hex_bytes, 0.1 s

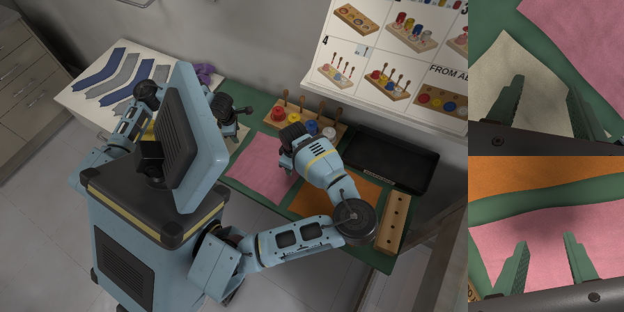R 78 936 485, 1 100 0, -55 0 -84, 40. L -127 931 651, 12 99 9, -6 10 -99, 49. Base. Camera 1813, -13 85 50, 99 15 0

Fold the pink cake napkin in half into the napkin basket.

800800800800800800A3A85085180C7CC7D48D48CE800800800
